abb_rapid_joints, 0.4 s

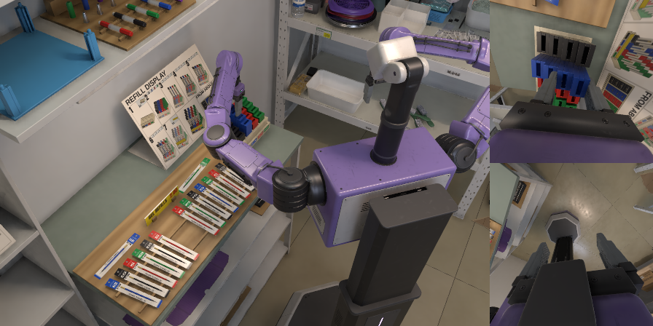R joints 151 50 58 119 -15 -110 93, 383 -183 296, 0 0 -100, 0 -100 0, 94. L joints 82 32 111 59 31 127 111, 640 270 135, -1 0 -100, 75 66 0, 53. Torso joints 759. Base. Camera -658 557 1265, 66 -17 -73, -27 -96 -1
T_ROB_R: MoveAbsJ [150.8,50.2,57.9,118.6,-15.0,-109.6,92.8], vmax, fine, tool0;
T_ROB_R: g_MoveTo 94.0;
T_ROB_L: MoveAbsJ [82.1,32.3,111.1,59.0,30.6,126.5,110.5], vmax, fine, tool0;
T_ROB_L: g_MoveTo 52.9;
Set_torso [758.6];
Set_base [0.0,0.0,0.0];

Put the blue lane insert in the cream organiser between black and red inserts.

T_ROB_L: MoveAbsJ [79.1,32.3,112.0,59.3,30.8,123.4,112.2], vmax, fine, tool0;
T_ROB_L: g_MoveTo 39.8;
